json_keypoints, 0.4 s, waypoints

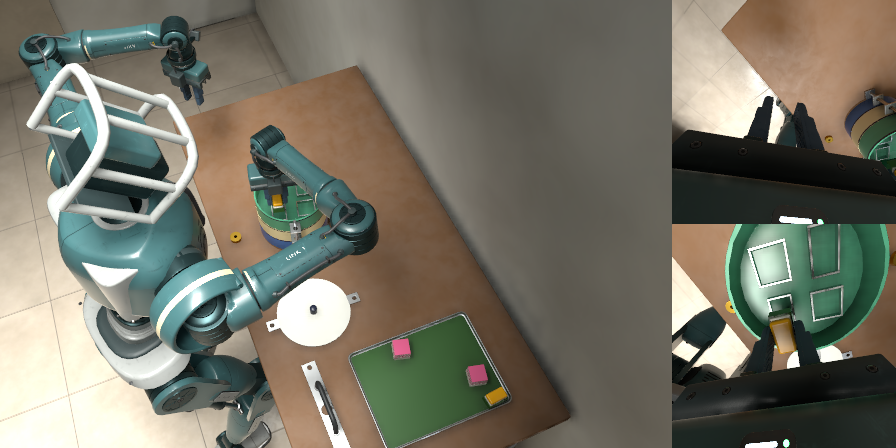R 365 38 173, 0 0 -100, 87 -49 0, 26. L 364 398 227, 0 -1 -100, 41 -91 0, 28. Base. Camera -53 -742 1435, 32 42 -85, 78 -62 -1
{"right": {"points": [364.8, 38.7, 292.6, 344.7, 49.7, 172.5, 385.2, 27.1, 172.6]}, "left": {"points": [364.5, 399.1, 346.6, 374.1, 376.7, 226.7, 354.7, 420.2, 226.5]}, "base": [0.0, 0.0, 0.000]}

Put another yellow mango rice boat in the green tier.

{"right": {"points": [363.7, 41.4, 267.4, 344.5, 53.0, 147.4, 383.7, 30.8, 147.5]}, "left": {"points": [364.1, 397.5, 347.0, 373.9, 376.1, 226.9, 354.6, 419.5, 227.0]}, "base": [0.0, 0.2, 0.000]}
